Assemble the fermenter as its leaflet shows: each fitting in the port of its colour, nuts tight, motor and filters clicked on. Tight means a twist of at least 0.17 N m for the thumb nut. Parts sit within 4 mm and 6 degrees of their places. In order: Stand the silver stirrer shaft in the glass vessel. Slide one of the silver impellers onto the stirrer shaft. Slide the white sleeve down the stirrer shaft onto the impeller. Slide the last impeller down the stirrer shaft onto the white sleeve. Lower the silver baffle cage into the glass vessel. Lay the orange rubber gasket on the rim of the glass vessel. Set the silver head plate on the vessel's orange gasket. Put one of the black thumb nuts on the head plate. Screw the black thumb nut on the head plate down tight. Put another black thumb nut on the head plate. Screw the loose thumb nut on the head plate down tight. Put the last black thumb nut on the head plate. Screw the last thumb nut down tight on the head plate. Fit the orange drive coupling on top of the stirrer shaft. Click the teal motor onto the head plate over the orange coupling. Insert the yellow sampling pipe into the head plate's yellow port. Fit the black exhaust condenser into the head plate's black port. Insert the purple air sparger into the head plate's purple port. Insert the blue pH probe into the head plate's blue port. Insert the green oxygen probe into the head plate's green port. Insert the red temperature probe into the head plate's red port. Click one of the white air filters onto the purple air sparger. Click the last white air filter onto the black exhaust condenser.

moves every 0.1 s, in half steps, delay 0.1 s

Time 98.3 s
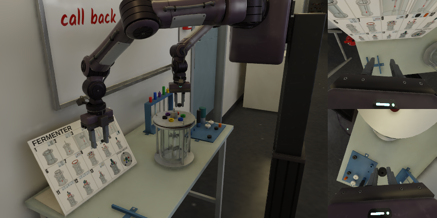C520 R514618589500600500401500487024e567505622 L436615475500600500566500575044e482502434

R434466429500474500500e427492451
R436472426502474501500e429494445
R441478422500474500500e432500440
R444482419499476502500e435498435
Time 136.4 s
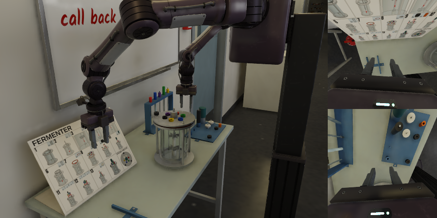C520 R529630612500600500598500480040e581508627 L436615475500600500567500575044e482502434

R547526524500464500500e528512505
R547528520500464500500e527512503
R547528520502464501500e528516502
R548528518502464501500e523512501
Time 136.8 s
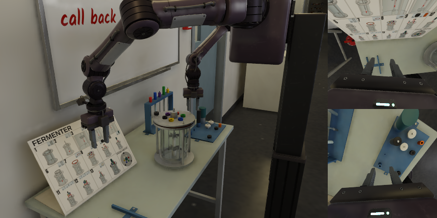C520 R539636617500600500600500508040e588511629 L436615475500600500566500575044e482502434

R548528515500462500500e519508501
R547528512500462500500e522512500
R548528511500464500500e520514499
R548528511500464500500
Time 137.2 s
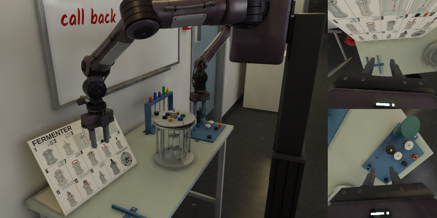C520 R549642621500600500593500536040e595513629 L436615475500600500566500575044e482502434

R547528510499464502500e516512498
R546528507499464502500e521514497
R547528505500464500500e517514497
R545528504502462501500e512516496
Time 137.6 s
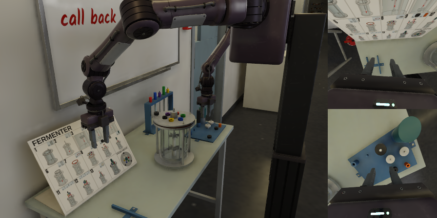C520 R559649623500600500579501561040e600516629 L436615475500600500566500575044e482502434

R546530500500462500500e511516495
R544530498500466500500
R539528500502468501500
R533524498500474500500e506516494
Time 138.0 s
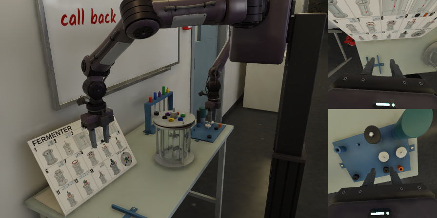C520 R569656624500600500559500580040e603518628 L436615475500600500566500575044e482502434

R523518498500482500500e506516494
R513510499
hold
R501498498500500500500
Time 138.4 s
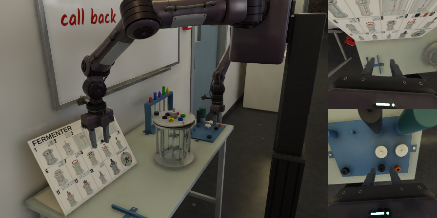C520 R574661624500600500547500588040e604521627 L436615475500600500567500575044e482502434

hold
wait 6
R499500494
hold
hold
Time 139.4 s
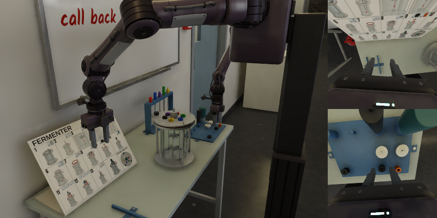C520 R574661623500600500547500588040e604521627 L436615475500600500566500575044e482502434

hold
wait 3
R506516494
R510534492500502500500
R507538493
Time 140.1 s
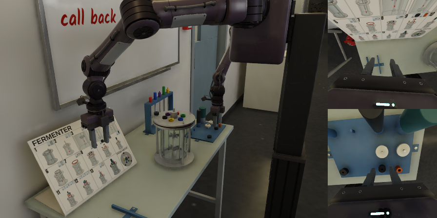C520 R575663623500600500547500588040e603522627 L436615475500600500566500575044e482502434

R502530497
R501516498
hold
hold
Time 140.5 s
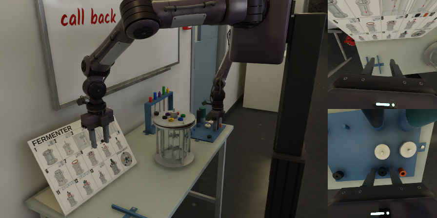C520 R575669622500600500548501588040e600528624 L436615475500600500566500575044e482502434

R501498498501500498460
hold
hold
hold
